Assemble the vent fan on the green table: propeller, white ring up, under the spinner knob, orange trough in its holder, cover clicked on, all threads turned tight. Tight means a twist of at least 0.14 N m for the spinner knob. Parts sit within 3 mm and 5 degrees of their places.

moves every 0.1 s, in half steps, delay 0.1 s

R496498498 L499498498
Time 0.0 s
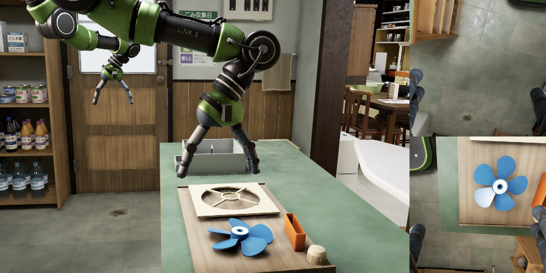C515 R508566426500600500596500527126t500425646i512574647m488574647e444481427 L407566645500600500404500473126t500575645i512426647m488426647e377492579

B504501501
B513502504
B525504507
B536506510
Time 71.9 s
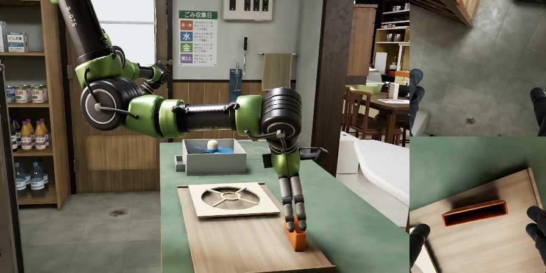C515 R549591436519598500489502401119t500431645i512567646m488568647e453537443 L435596674500600500407500464126t500575645i512426647m488426647e412521606

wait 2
R498506501
R500516506500498500500
R500528506500496500500
R501536504
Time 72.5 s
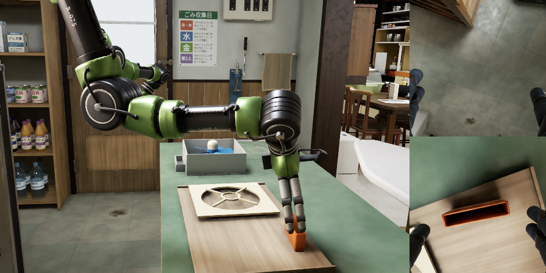C515 R549593437519598500489502401119t500431645i512567646m488568647e453537443 L435596674500600500407500464126t500575645i512426647m488426647e412521606

R500536503
R500534500
R499526498
R499520498
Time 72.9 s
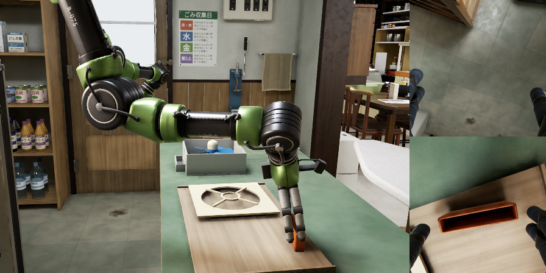C515 R549598437519598500491502400119t500431645i512567646m488568647e454536443 L435596674500600500407500464126t500575645i512426647m488426647e412521606

hold
hold
hold
hold
Rt500505500i500495500m500496500
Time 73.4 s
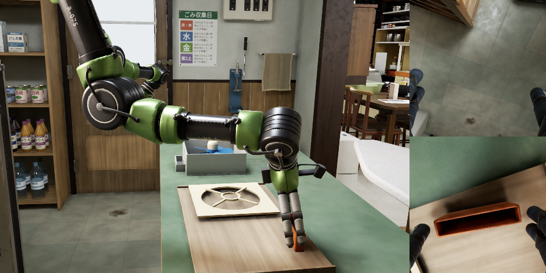C515 R549600437519598500491502400119t500431645i512567646m488568647e454536443 L435596674500600500407500464126t500575645i512426647m488426647e412521606

Rt500513500i500487500m500488500
hold
Rt500511500i500489500m500489500
Rt500503500i500497500m500498500
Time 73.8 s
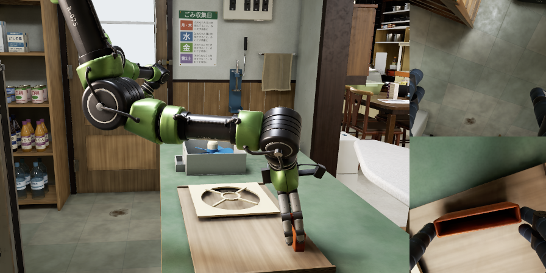C515 R549600437519598500491502400097t500442645i512557646m488557647e454536443 L435596674500600500407500464126t500575645i512426647m488426647e412521606

Rt500506501i500495501m500497501
Rt500510501i500491501m500495501
Rt500511501i500490501m500494501
R499496498t500512500i500486501m500493500
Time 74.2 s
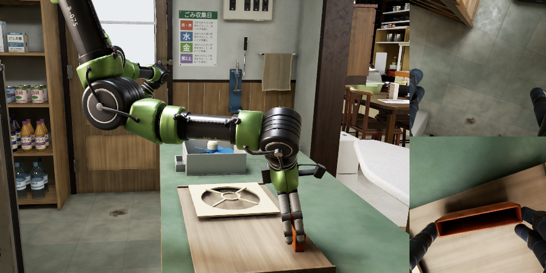C515 R549601437519598500491502400092t500445646i512557646m488552647e454536443 L435596674500600500407500464126t500575645i512426647m488426647e412521606

R499484498i500485501m500494500
R497464500i500484501
R495436504
R491408511i500484501
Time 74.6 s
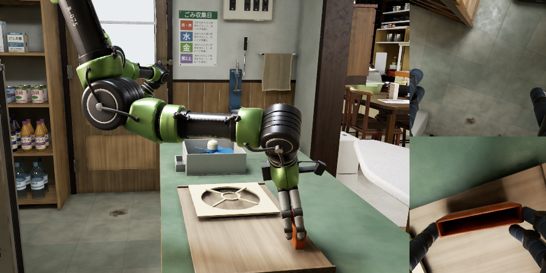C515 R549598437519598500491502400088t500447645i512558646m488546648e454536443 L435596674500600500407500464126t500575645i512426647m488426647e412521606

R478388535t500509501i500486501
R463382564t500508501i500487501m500501500
R444404598500498500500t500507501i500488501m500502500
R433432624i500486501
